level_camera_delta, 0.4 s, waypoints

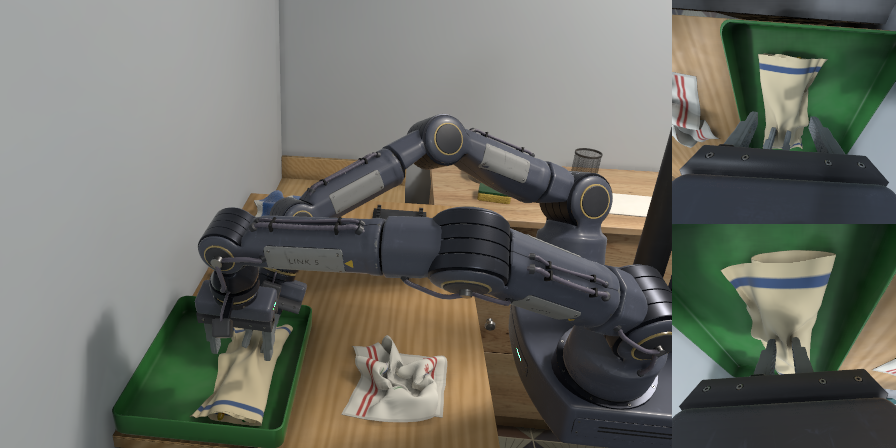R -123 662 841, -28 88 -39, 96 24 -13, 22. L -134 610 762, -1 98 21, -99 -3 14, 74. Base. Camera 706, 1 46 89, 100 -2 0

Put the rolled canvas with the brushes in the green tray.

R516439531505502500500 B500500500
